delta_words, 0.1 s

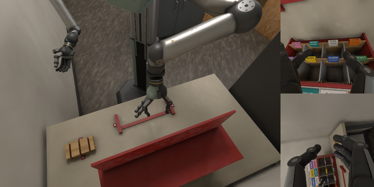R -524 683 629, -20 18 -96, 3 98 18, 30, tips 0 -24 144, 23 23 146, 0 23 147, -23 23 147. L 69 651 303, 7 85 -53, 99 0 14, 74, tips 0 47 145, 23 -100 131, 0 -45 147, -23 -103 129. Base. Camera 858, -2 85 53, 100 2 0

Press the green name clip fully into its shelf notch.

R right 1 away 2 tipaway 0 open 1t500500500i500500500m500501500r500500500 L left 10 up 5 away 3 tipaway 0 open 1t500501500i500497497m500500500r500500500 B500500500
